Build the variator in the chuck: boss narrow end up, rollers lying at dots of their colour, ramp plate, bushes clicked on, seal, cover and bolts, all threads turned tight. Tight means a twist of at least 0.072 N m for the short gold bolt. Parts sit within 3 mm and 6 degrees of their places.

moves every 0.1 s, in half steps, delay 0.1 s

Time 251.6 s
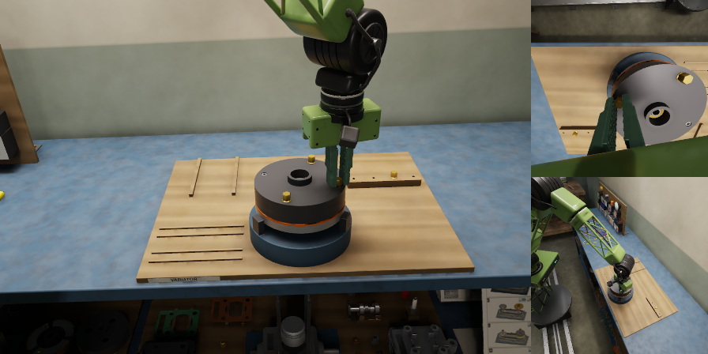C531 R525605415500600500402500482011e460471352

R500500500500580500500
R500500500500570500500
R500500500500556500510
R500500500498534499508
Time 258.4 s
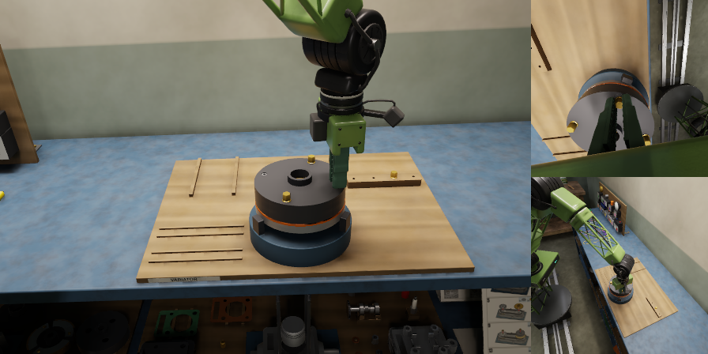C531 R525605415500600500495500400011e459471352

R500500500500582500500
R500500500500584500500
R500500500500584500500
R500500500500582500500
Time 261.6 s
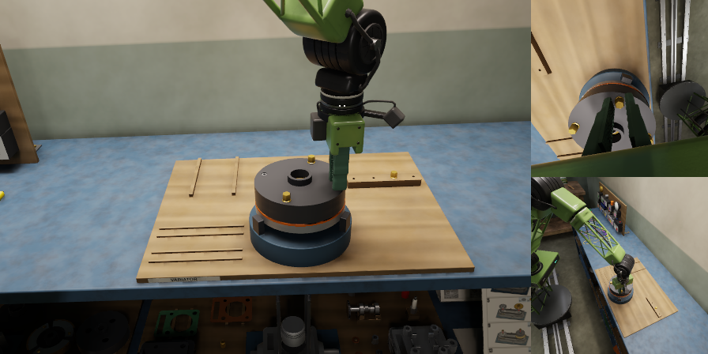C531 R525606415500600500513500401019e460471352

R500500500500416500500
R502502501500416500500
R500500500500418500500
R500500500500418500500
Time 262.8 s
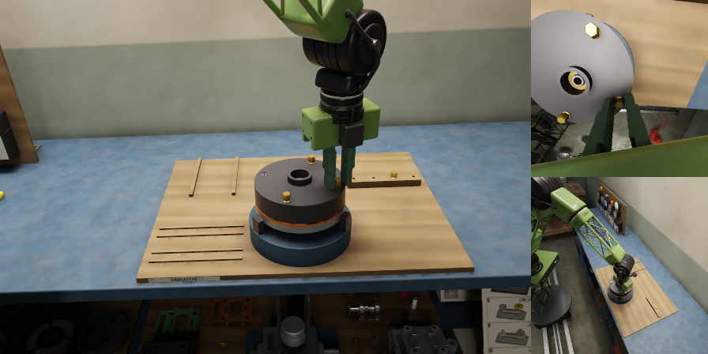C531 R525605415500600500591500541019e460471352

R500500500500418500500
R500500500500416500500
R500500500500416500500
R500500500500424500500
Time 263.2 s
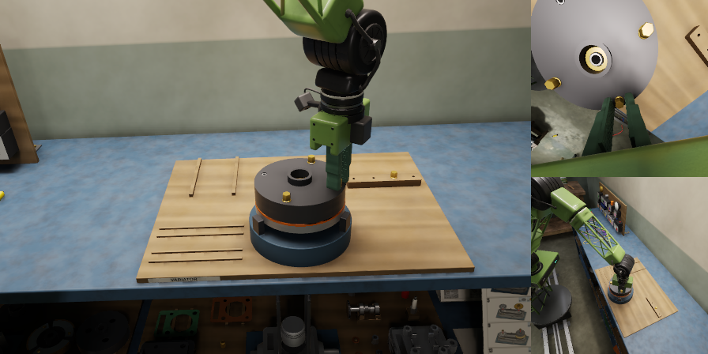C531 R525605415500600500544500590019e460471352

R500500500500438500500
R500500500500458500500
hold
R500500500500496500500
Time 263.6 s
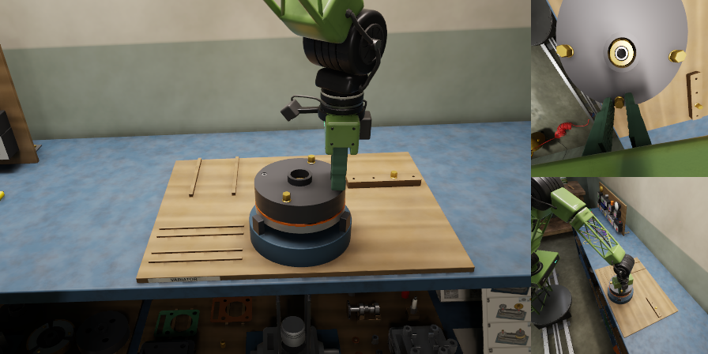C531 R525606415500600500507500600019e460471352

hold
R500500500500500500490
R500500500500502500500
R500500500500506500500
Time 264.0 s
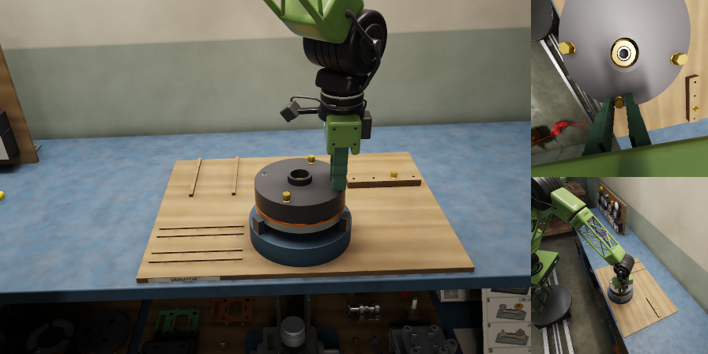C531 R525605415500600500505500600019e460471352

R500500500500518500500
R500500500500534500500
R500500500500552500497
R500500500500570500500
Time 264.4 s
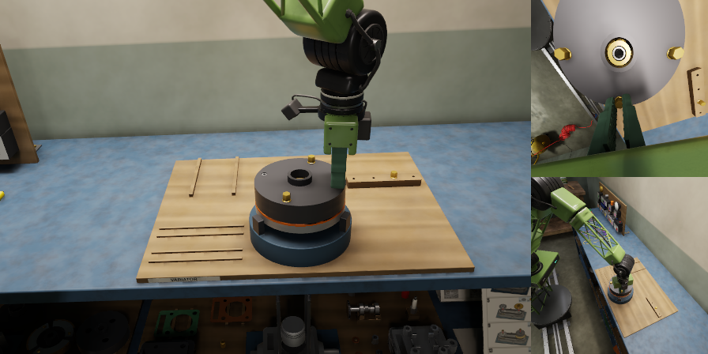C531 R525606415500600500518500598011e460471352

R500500500500580500500
R500500500500582500500
R500500500500582500500
R500500500500582500500
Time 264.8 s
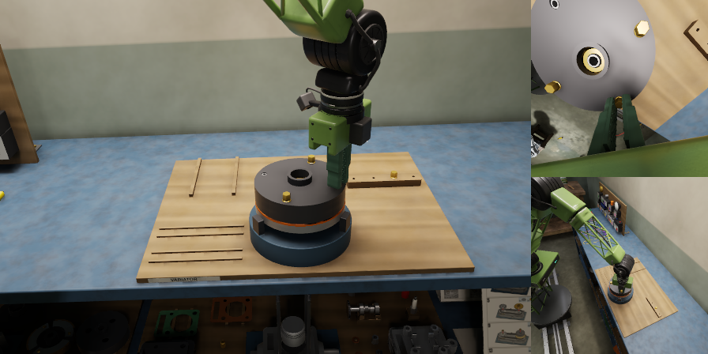C531 R525606415500600500568500574011e460471352

R500500500500584500500
R500500500500584500500
R500500500500582500500
R500500500500582500500
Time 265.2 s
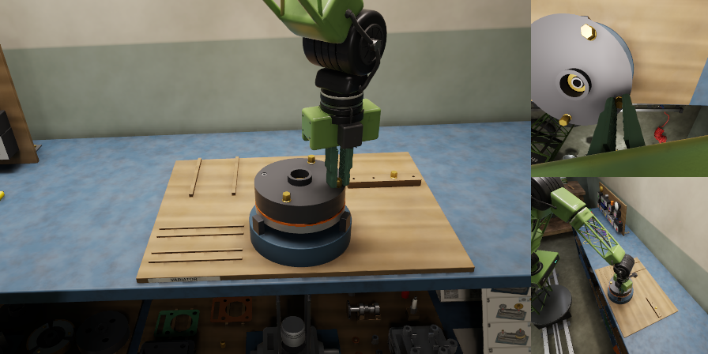C531 R525606415500600500598500521011e460471352

R500500500500582500500
R500500500500582500500
R500500500500582500500
R500500500500584500500
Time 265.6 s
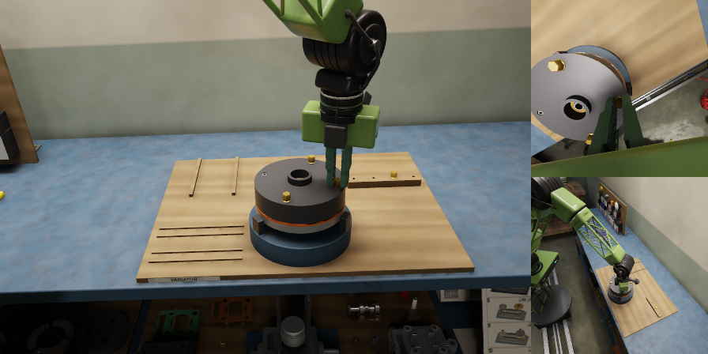C531 R525606415500600500589500454011e460471352

R500500500500584500500
R500500500500582500500
R500500500500582500500
R500500500500582500500
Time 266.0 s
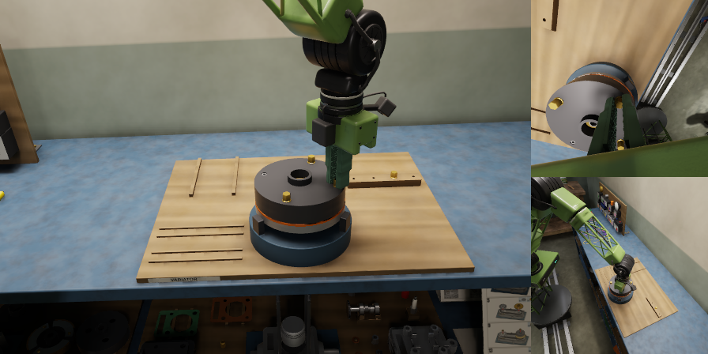C531 R525606415500600500552500415011e460471352

R500500500500582500500
R500500500500582500500
R500500500500584500500
R500500500500584500500
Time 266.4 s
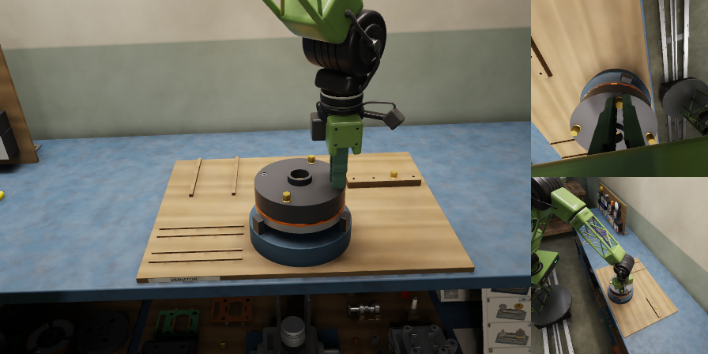C531 R525606415500600500494500400011e460471352

R500500500500582500500
R500500500500582500500
R500500500500582500500
R500500500500582500500
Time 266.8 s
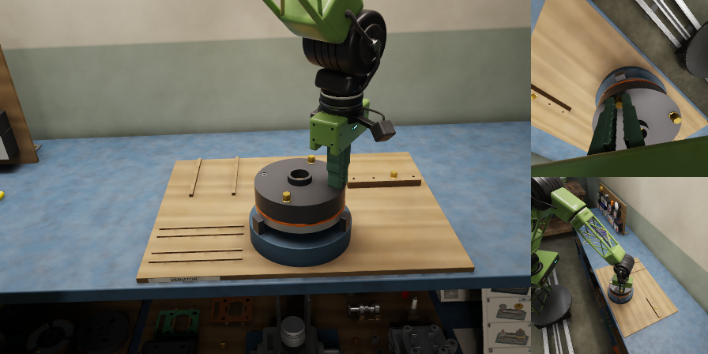C531 R525606415500600500437500423011e460471352

R500500500500582500500
R500500500500584500500
R500500500500584500500
R500500500500582500500
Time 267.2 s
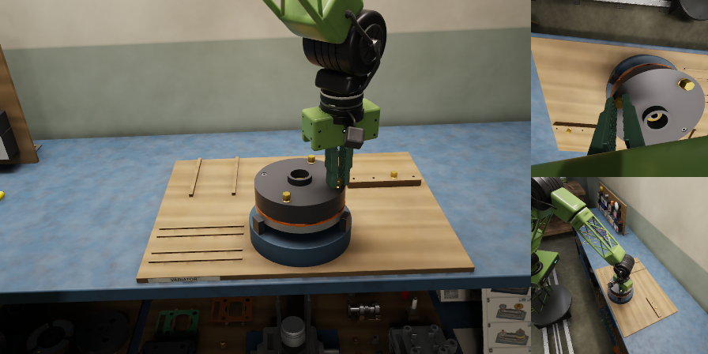C531 R525606415500600500404500473011e460471352

R500500500500582500500
R500500500500578500500
R500500500500566500500
R500500500500548500508
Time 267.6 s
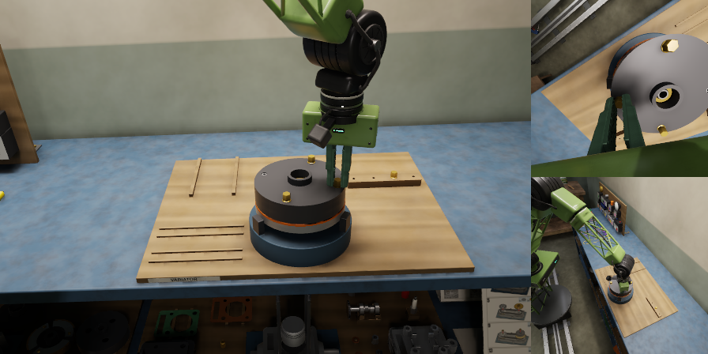C531 R525606415500600500406500533011e460471352

R500500500500526500500
R500500500500500500500
R500500500500472500500
R500500500500448500500
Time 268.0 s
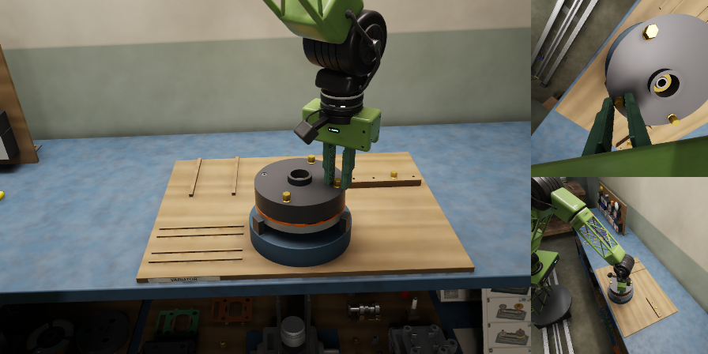C531 R525606415500600500414500552019e460471352

R500500500500430500500
R500500500500420500500
R500500500500416500500
R500500500500416500500
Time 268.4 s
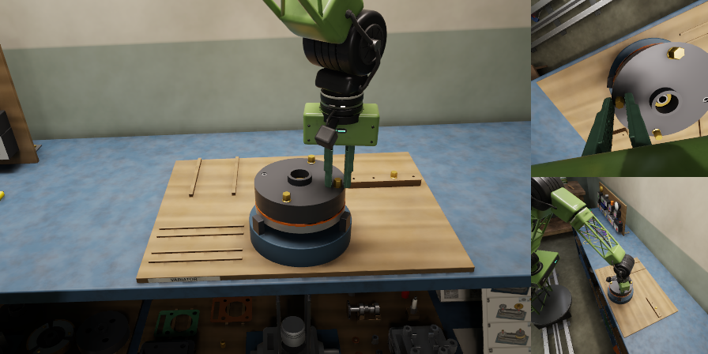C531 R525606415500600500400500506019e460471352

R500500500500418500500
R500500500500418500500
R500500500500418500500
R500500500500416500500
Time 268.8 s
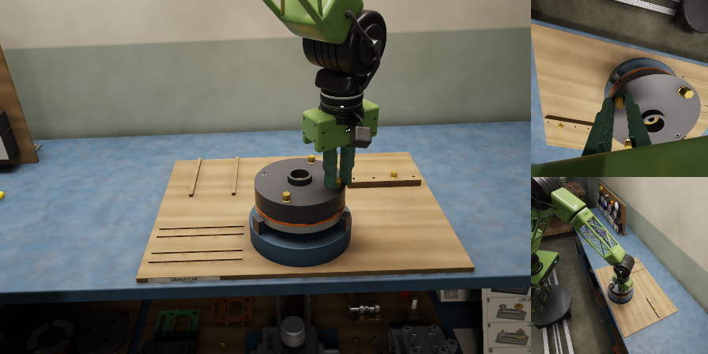C531 R525606415500600500415500447019e460471352

R500500500500416500500
R500500500500418500500
R500500500500418500500
R500500500500416500500
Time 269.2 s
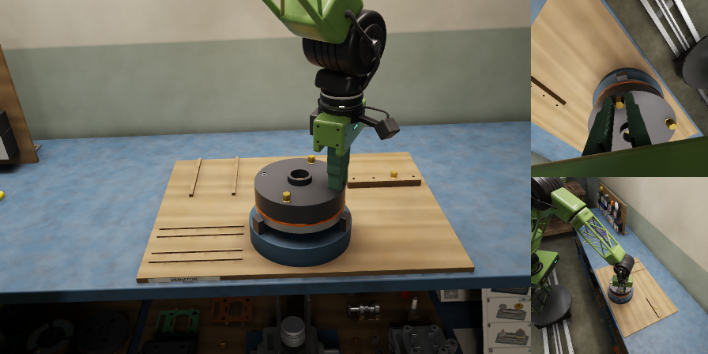C531 R525606415500600500461500408019e460471352

R500500500500416500500
R500500500500418500500
R500500500500418500500
R500500500500418500500
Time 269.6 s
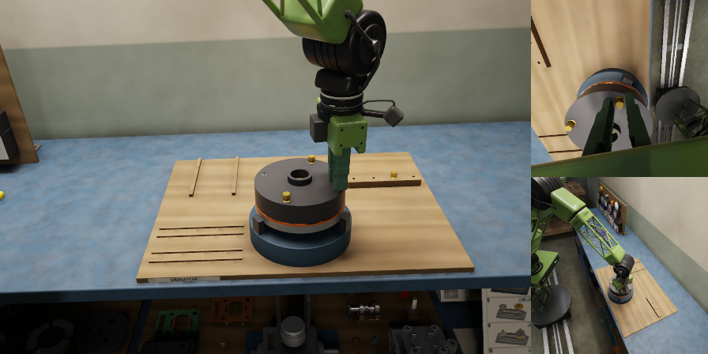C531 R525606415500600500522500403019e460471352

R500500500500416500500
R500500500500416500500
R500500500500418500500
R500500500500418500500
